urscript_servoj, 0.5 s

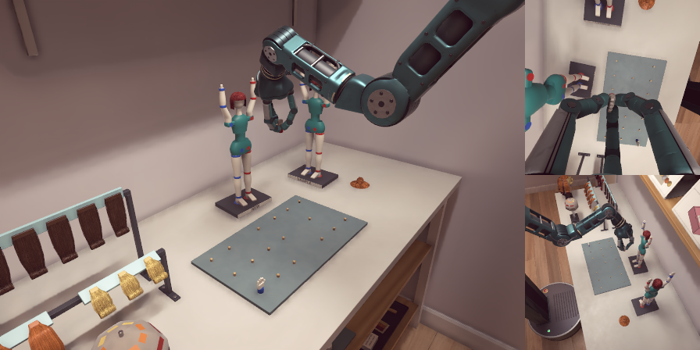R joints -4 28 88 -28 -76 -163, 594 -46 289, 3 -24 -97, -93 34 -11, 6, tips 0 -13 153, 9 5 152, -9 5 151. Torso joints 832. Base. Camera -10 674 596, 61 -66 -44, -74 -67 -2
servoj([-0.0769, 0.4868, 1.5375, -0.4818, -1.3296, -2.8438])
rq_move(244)
set_thumb([0.000, -0.013, 0.153])
set_index([0.009, 0.005, 0.152])
set_middle([-0.009, 0.005, 0.151])
set_torso([0.832])
set_base([0.000, 0.000, 0.0000])

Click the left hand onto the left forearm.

servoj([-0.0394, 0.7845, 1.3570, -0.4678, -1.3328, -2.9219])
rq_move(255)
set_thumb([0.000, 0.001, 0.145])
set_index([-0.003, -0.007, 0.144])
set_middle([-0.001, -0.002, 0.146])
set_base([0.000, 0.000, -0.0004])
